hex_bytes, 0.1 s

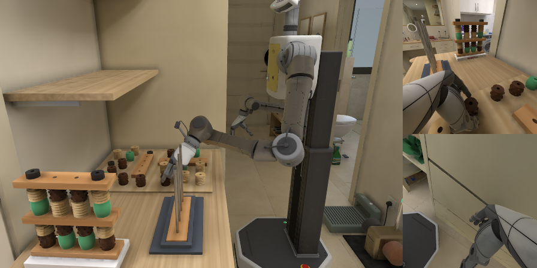R 249 558 1603, 38 93 0, -93 38 0, 104, tips 9 -10 133, 25 112 135, 7 113 135, -11 113 131. L -142 475 938, -53 84 11, 15 -3 99, 29, tips 13 -19 134, 16 -82 135, 7 -47 80, -11 -44 72. Base. Camera 1400, 0 31 95, 100 1 0

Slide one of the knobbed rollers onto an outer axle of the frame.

800800800800800800000800800800800800800800800800800800800800800800800800800C508047D9800800827800800800800800800800800800800
